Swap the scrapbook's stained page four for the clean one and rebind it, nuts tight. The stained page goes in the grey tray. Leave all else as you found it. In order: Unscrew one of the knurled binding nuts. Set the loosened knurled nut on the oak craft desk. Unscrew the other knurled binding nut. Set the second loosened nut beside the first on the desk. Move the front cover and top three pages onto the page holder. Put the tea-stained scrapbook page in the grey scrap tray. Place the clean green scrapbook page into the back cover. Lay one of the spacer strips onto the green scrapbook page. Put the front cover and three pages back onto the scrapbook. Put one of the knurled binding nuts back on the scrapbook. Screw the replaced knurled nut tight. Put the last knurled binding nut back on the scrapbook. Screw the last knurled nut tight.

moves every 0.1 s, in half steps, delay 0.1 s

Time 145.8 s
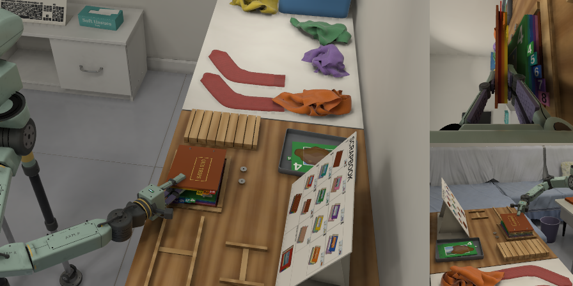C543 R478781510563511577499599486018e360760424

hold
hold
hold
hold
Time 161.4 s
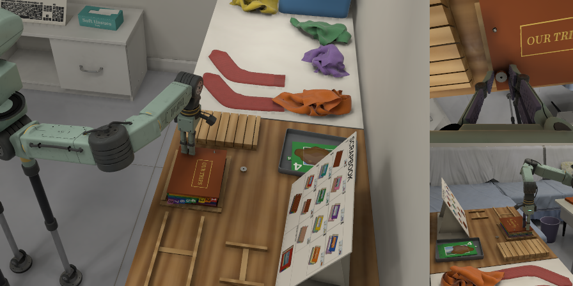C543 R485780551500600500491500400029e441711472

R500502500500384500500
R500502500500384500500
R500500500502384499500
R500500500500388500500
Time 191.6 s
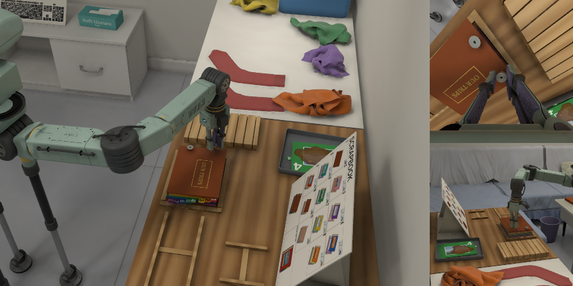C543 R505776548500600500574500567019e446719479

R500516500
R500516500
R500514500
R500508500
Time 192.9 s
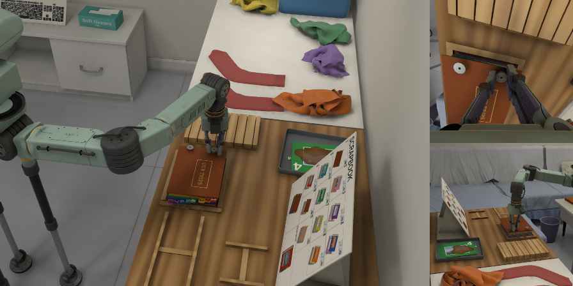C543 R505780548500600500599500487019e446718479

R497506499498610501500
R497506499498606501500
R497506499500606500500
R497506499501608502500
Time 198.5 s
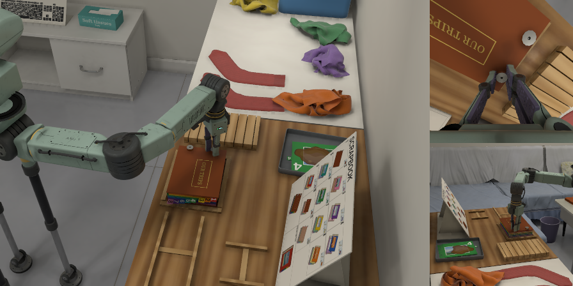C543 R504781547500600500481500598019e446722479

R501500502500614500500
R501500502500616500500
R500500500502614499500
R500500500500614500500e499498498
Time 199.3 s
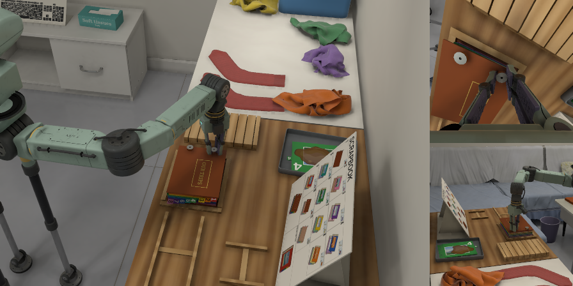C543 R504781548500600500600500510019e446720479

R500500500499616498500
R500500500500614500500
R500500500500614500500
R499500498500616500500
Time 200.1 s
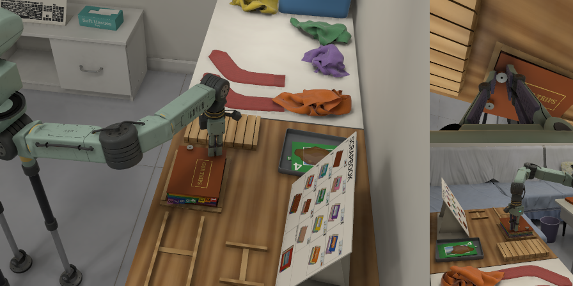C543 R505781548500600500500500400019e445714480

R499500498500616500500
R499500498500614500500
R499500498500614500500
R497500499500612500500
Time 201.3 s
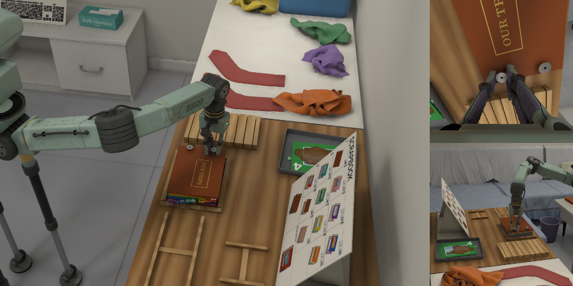C543 R504781548500600500408501539019e443705482

R500498500500500500510
R500498500500490500500
R500500500500452500500
R500502500500412500500
R500502500501392502500
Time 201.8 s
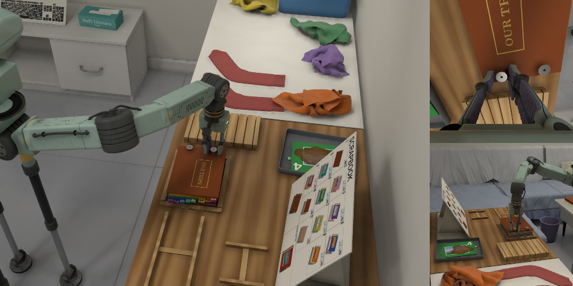C543 R504781548500600500401500516029e444706482

R502500499500386500500
R500500500500386500500
R500500500500384500500
R500500500500386500500
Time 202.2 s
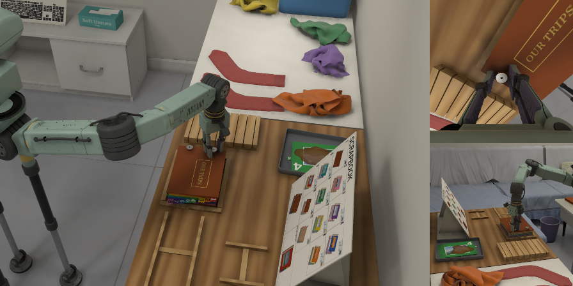C543 R504780548500600500421500439029e445711480

R500500500500384500500
R500500500500386500500
R500500500500384500500
R500500500500388500500
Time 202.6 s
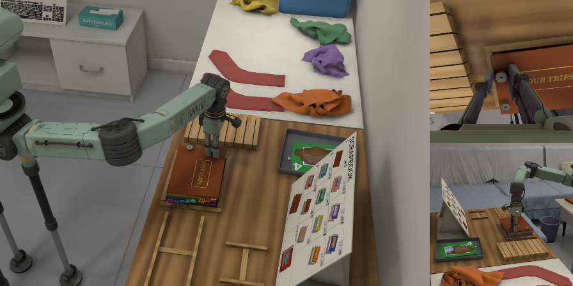C543 R505780548500600500492500400029e445714480

R500500500500386500500
R500500500500386500500
R500500500500386500500
R500500500500386500500
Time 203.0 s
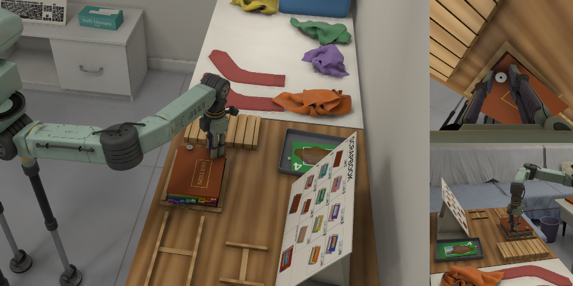C543 R504780548500600500568500427029e446717479

R500502500500386500500
R500502500500386500500
R500500500500386500500
R500500500500386500500
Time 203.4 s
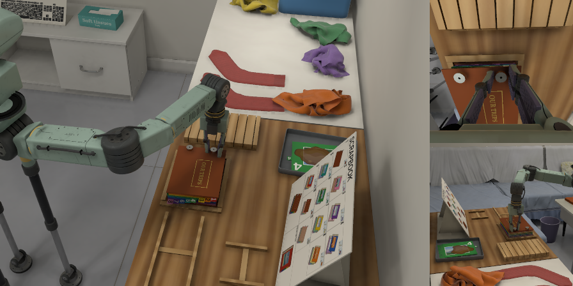C543 R505781548500600500600500502029e446719479

R500500500500386500500
R500500500500386500500
R500500500500386500500
R500500500500384500500
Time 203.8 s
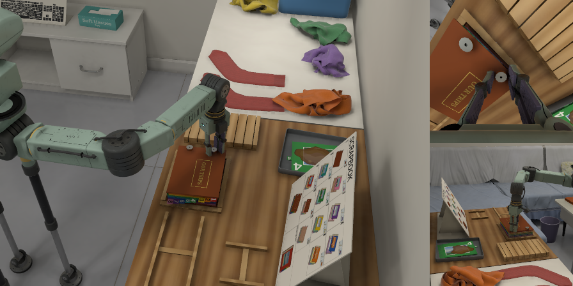C543 R504781548500600500567500575029e446721479

R500500500500384500500
R500500500500386500500
R500500500500386500500
R500500500500386500500
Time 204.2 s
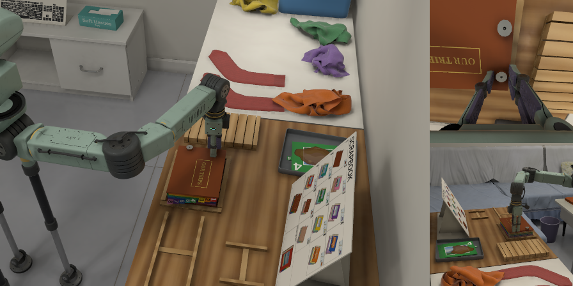C543 R504781548500600500489500599029e446723478

R500500500500394500485
R500500500500434500500
R500500500500484500500
R500500500500544500500
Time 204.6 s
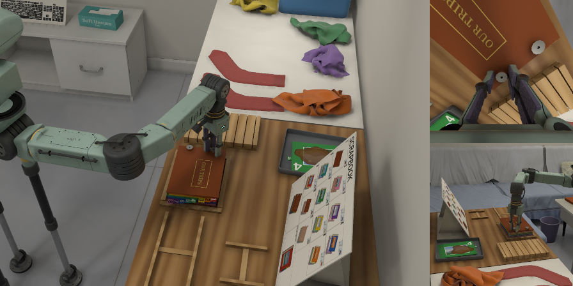C543 R504781548500600500435500576022e446724478

R500500500500588500500
R500500500500608500500
R500500500500616500500
R500500500500618500500e501498502
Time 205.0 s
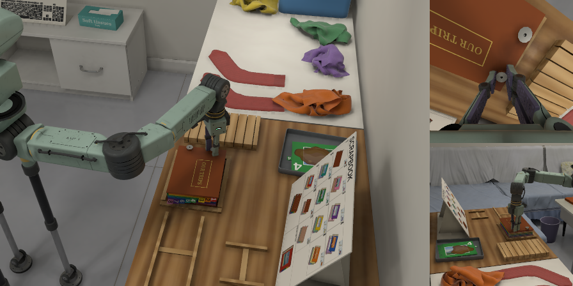C543 R504781548500600500491500600019e446722478

R500500500500614500500
R500500500500616500500
R500500500500614500500
R500500500500614500500
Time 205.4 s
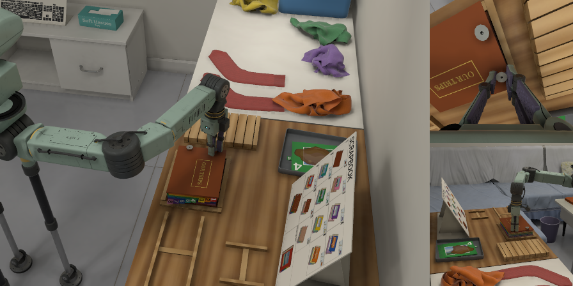C543 R504781548500600500568500573019e446721478

R500500500500614500500
R502500499500614500500
R502500499500616500500
R502500499500614500500
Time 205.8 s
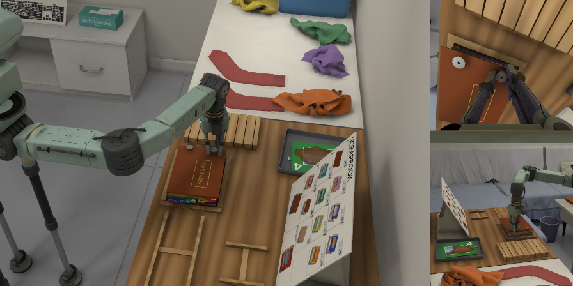C543 R504781548500600500600500499019e446719479

R500500500500616500500
R500500500500612500500
R502500499500616500500
R502500499500612500500
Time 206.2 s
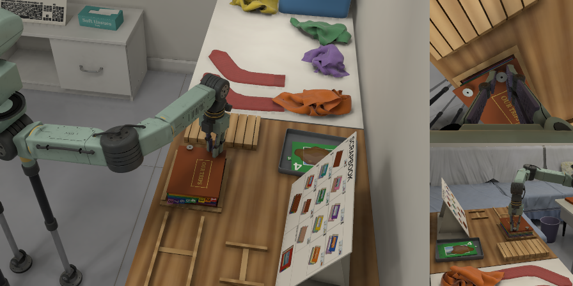C543 R504781548500600500566500425019e445716479

R502500499500614500500
R502500499500616500500
R500500500500614500500
R500500500500614500500
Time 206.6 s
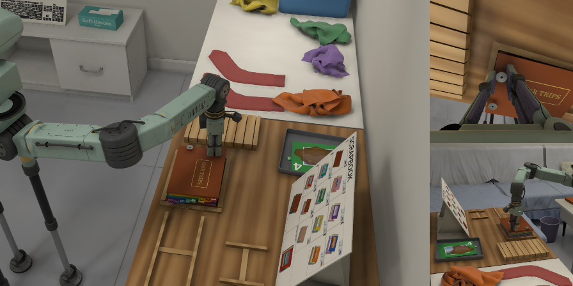C543 R504781548500600500489500401019e445713480

R500500500500612500500
R500500500500614500500
R500500500500616500500e496488502
R499500498500614500500
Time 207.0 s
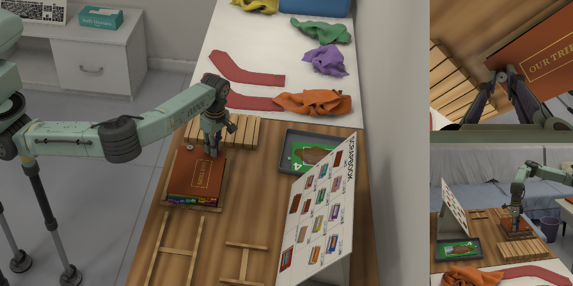C543 R505781548500600500419500441019e445710481

R499500498500614500500
R499500498500614500500
R500500500500604500500
R500500500500566500500
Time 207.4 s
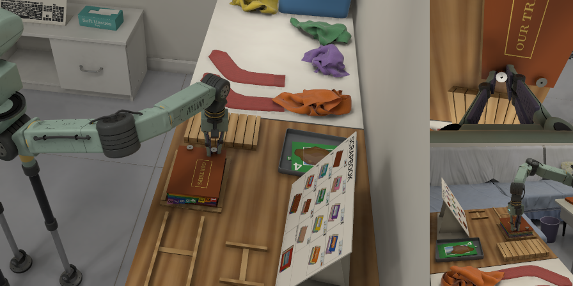C543 R505781548500600500402500519019e444706482

hold
R499498498500504500500
hold
R500498500500500500510
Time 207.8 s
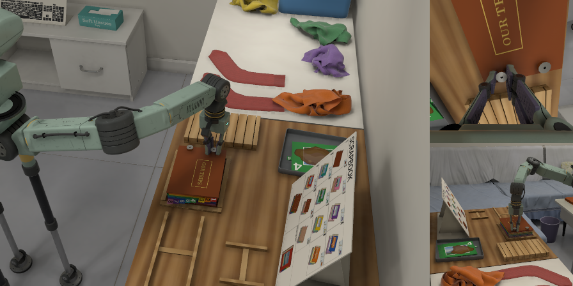C543 R505781548500600500408500539019e444706482

hold
R500500500500490500500
R500502500500452500500
R500502500500412500500
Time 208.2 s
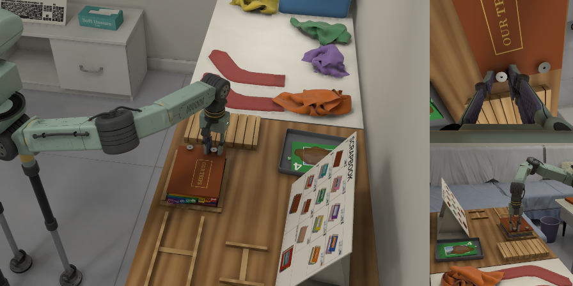C543 R505781548500600500406500533029e444706482

R500500500500390500500
R500500500500384500500
R500500500500384500500
R500500500500384500500
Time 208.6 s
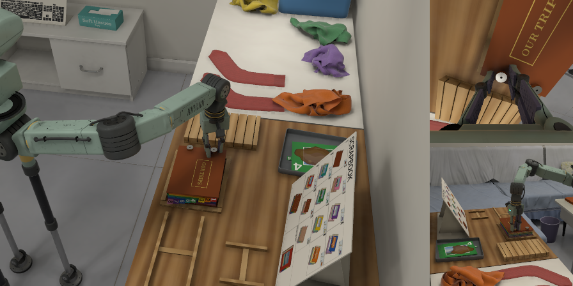C543 R505781548500600500410500457029e445710481

R498500501500386500500
R500500500500384500500
R500500500500386500500
R500500500500386500500
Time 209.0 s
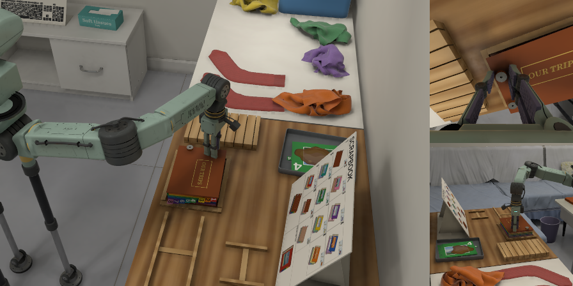C543 R504781548500600500471500404029e445714480

R500500500500386500500
R500500500500384500500
R500500500500384500500
R500500500500386500500
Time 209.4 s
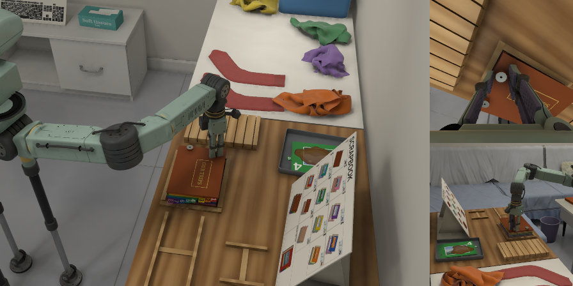C543 R504781548500600500552500415029e446717479

R500500500500386500500
R500502500500386500500
R500500500500386500500
R500500500500386500500
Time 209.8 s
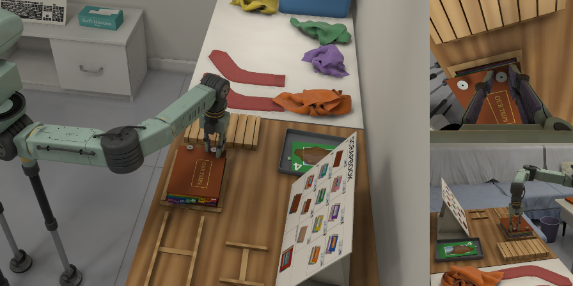C543 R504781548500600500598500481029e446719479

R500500500500386500500
R500502500500386500500
R500500500500384500500
R500500500500384500500
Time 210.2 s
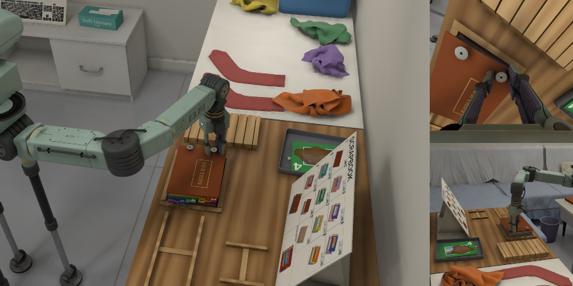C543 R504781548500600500580500559029e446721478

R500500500500386500500
R500500500500388500500
R500500500500384500500
R500500500498386501500
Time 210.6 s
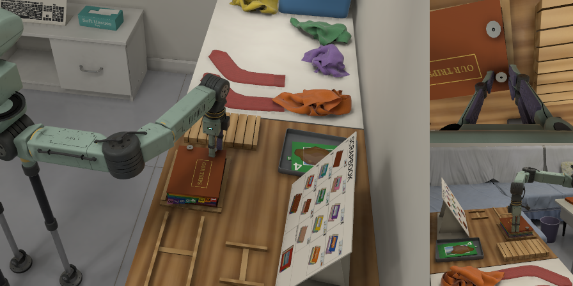C543 R504781548500600500510500600029e446723478

R500500500498386501500
R500500500500394500485
R500500500500434500500
R500500500500482500500
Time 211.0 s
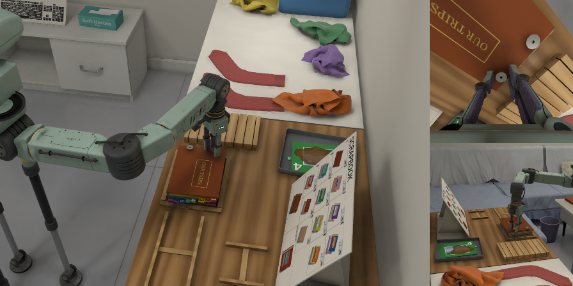C543 R504781548500600500438500578026e446724479

R500500500500542500500
R500500500500588500500
R500500500500610500500
R501500502500616500500
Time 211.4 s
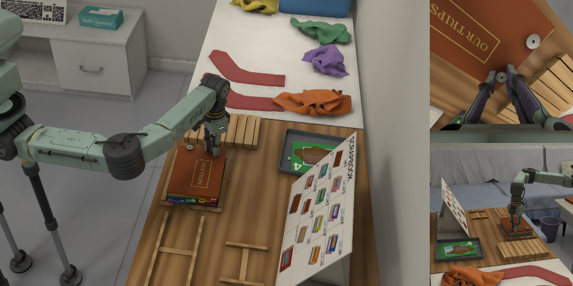C543 R504781548500600500471500596019e446723479

R501500502499614498500
R501500502499614498500
R500500500500616500500e499498498
R500500500500614500500
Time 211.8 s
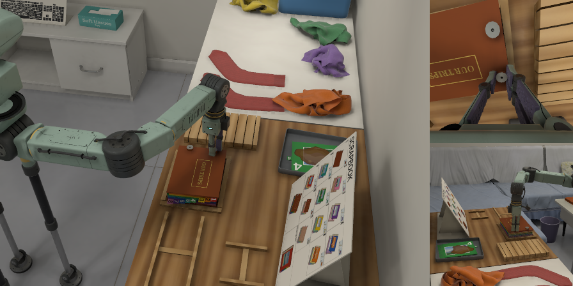C543 R504781548500600500552500586019e446721479

R500500500500612500500
R500500500500614500500
R502500499500616500500
R502500499500614500500
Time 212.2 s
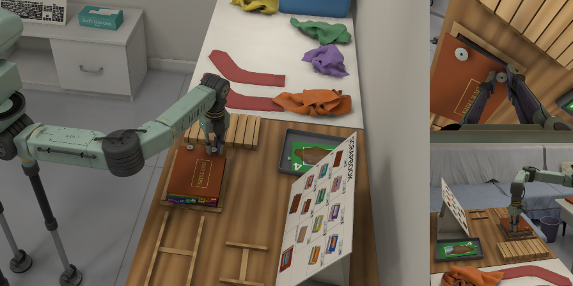C543 R504781548500600500598500519019e446720479

R502500499499614498500
R500500500500614500500
R499500498500616500500
R499500498500614500500
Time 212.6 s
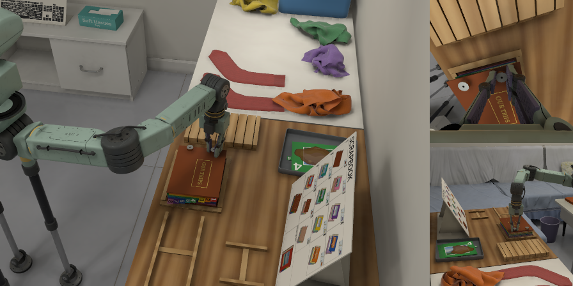C543 R505781548500600500581500441019e446717479

R499500498500616500500
R499500498500614500500
R499500498498614501500
R499500498498614501500
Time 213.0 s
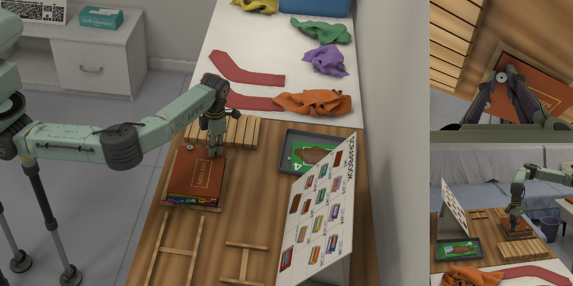C543 R505781548500600500511500401019e445715480

R499498498500616500500
R499498498500614500500
R497498499500614500500
R498498501500612500500
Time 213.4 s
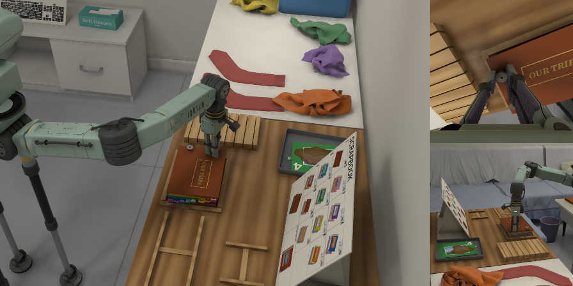C543 R505781548500600500433500426019e445711480

R498498501500612500500
R498498501500614500500e497488504
R498498501500612500500
R498498501500606500500
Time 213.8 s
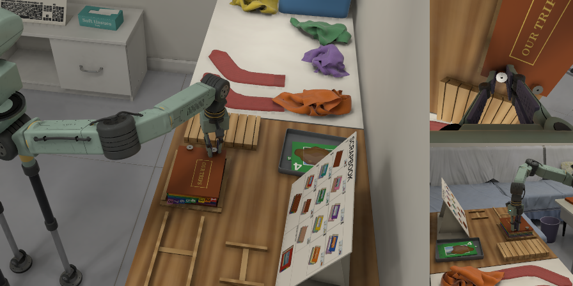C543 R505781548500600500400500500019e444708481

R500498500500568500500
hold
hold
hold
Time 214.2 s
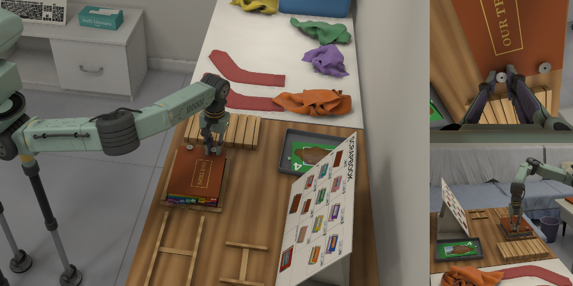C543 R504781548500600499408500539019e444706482

hold
hold
R500496500
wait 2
R501496502500500500510
R501496502500492500500
R500496500500452500500
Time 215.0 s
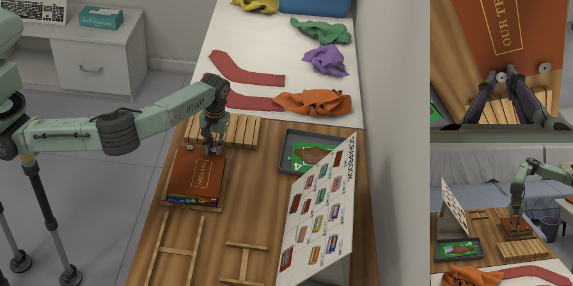C543 R505780548500600500407500537024e444706482

R499500498500412500500
R499502498501390502500
R498502501500386500500
R500500500500386500500
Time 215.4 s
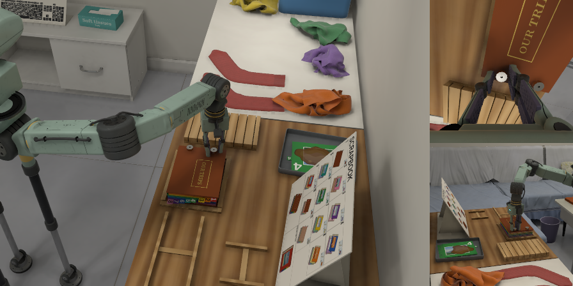C543 R505780548500600500406500466029e444710481

R500502500500388500500
R500500500500386500500
R498500501500386500500
R500500500500386500500
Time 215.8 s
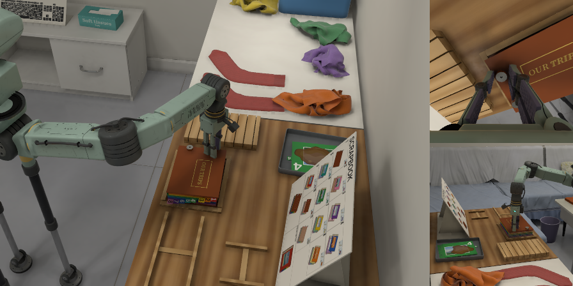C543 R504780548500600500460500408029e445713480

R500502500500386500500
R500500500500388500500
R500500500500388500500
R500500500500386500500
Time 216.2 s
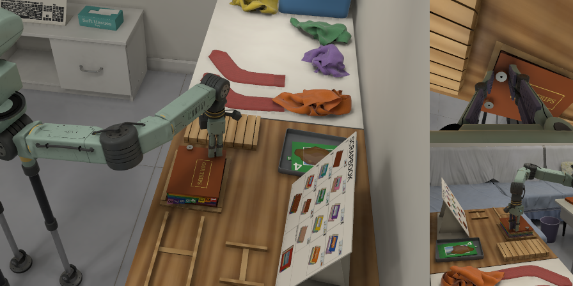C543 R504780548500600500541500409029e445716479

R500500500500386500500
R500500500500386500500
R500500500500388500500
R500500500500388500500
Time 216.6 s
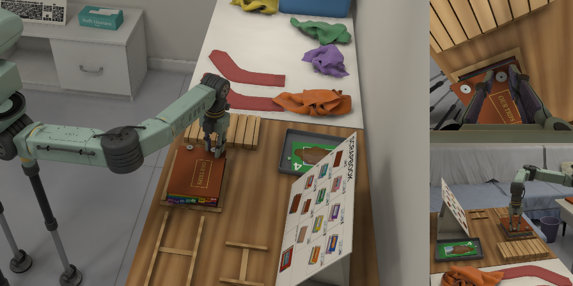C543 R504780548500600500594500467029e446719479

R500500500500384500500
R500500500500384500500
R500500500500396500481
R500500500500436500500
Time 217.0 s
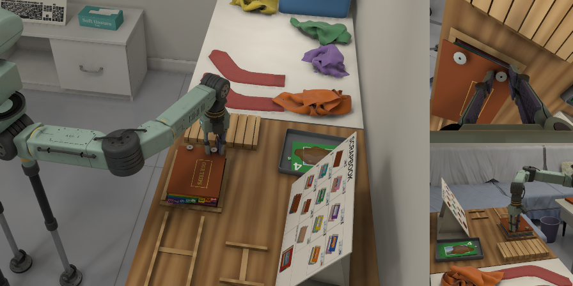C543 R504780548500600500588500547029e446721479

R500500500500486500500
R500500500500544500500
R503500501500588500500
R503500501500608500500
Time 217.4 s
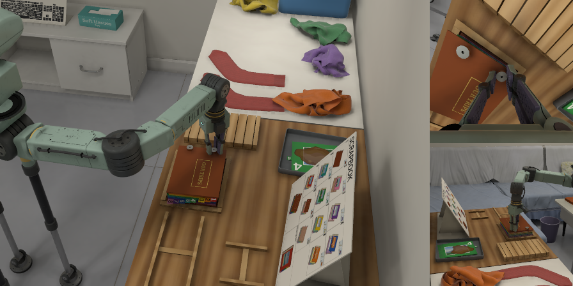C543 R504780548500600500596500527019e446720479

R502500499499614498500
R500500500499614498500
R500500500500616500500
R500500500500614500500
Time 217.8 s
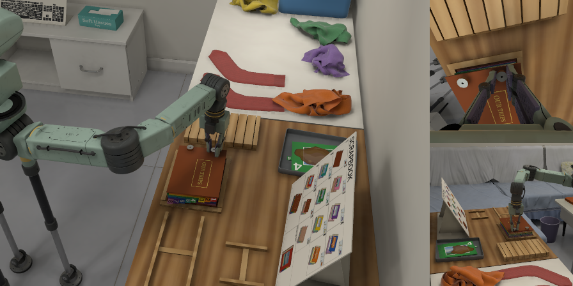C543 R505780548500600500585500447019e446718479

R500500500500612500500
R499500498500612500500
R499500498500616500500
R499500498500612500500e498490501
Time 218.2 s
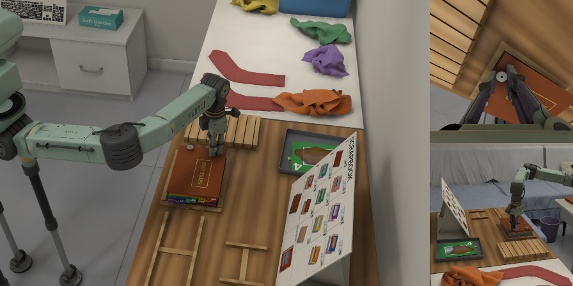C543 R505780548500600500518500402019e445715479

R499500498500612500500
R499500498500612500500
R499500498500614500500
R499500498500614500500
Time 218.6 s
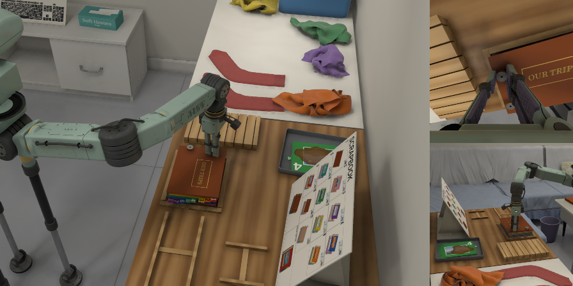C543 R505780548500600500441500419019e445712480

R499500498500614500500
R497500499500614500500
R497500499500614500500
R497500499500614500500
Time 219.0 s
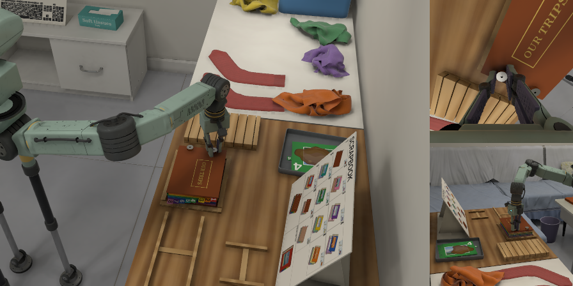C543 R505780548501600500401501489019e444708481

R498500501501606502500
R498500501501570502500
R500500500500530500500
hold
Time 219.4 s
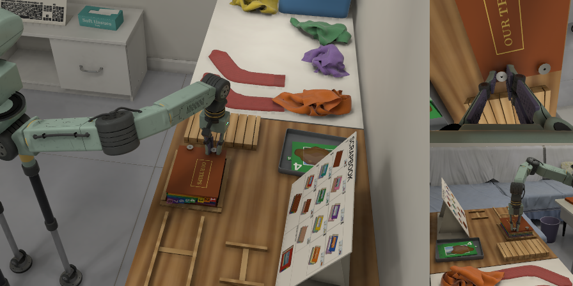C543 R505780548500600500408500538019e444706482

R498498501500502500500
hold
R498498501500502500514
hold
hold
